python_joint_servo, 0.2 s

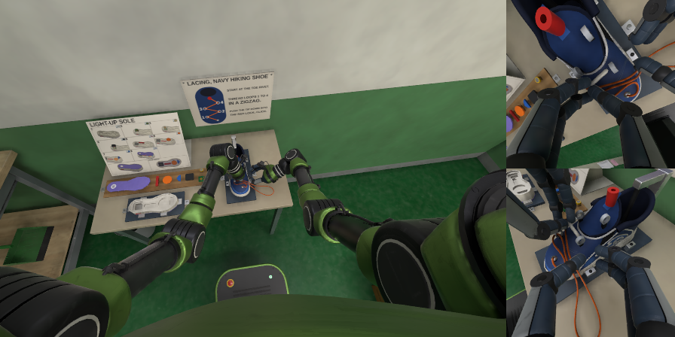R joints 4 20 47 54 -94 -8, 582 -69 109, 43 68 -60, 87 -48 8, 13, tips 0 -16 146, 12 15 147, -12 14 146. L joints -21 20 65 24 -87 62, 578 17 117, 31 11 -94, -65 -70 -29, 0, tips 0 5 145, 12 -8 147, -12 -1 146. Torso joints 834. Base. Head -8 60. Camera 102 -10 1003, 49 -7 -87, -14 -99 0
right.servo_j([0.071, 0.354, 0.815, 0.949, -1.639, -0.137])
right.gripper.move(0.013)
right.move_thumb(0.000, -0.016, 0.146)
right.move_index(0.012, 0.015, 0.147)
right.move_middle(-0.012, 0.014, 0.146)
left.servo_j([-0.360, 0.356, 1.127, 0.420, -1.526, 1.075])
left.gripper.move(0.000)
left.move_thumb(0.000, 0.005, 0.145)
left.move_index(0.012, -0.008, 0.147)
left.move_middle(-0.012, -0.001, 0.146)
torso.move(0.834)
base.move(0.000, 0.000, 0.000)
head.move(-0.137, 1.047)

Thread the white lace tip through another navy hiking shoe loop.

right.servo_j([0.065, 0.354, 0.813, 0.951, -1.633, -0.136])
right.move_index(0.012, 0.014, 0.147)
right.move_middle(-0.012, 0.013, 0.147)
left.servo_j([-0.376, 0.369, 1.112, 0.401, -1.537, 1.095])
left.move_thumb(0.000, -0.007, 0.139)
left.move_index(0.012, 0.003, 0.142)
left.move_middle(-0.012, 0.006, 0.142)
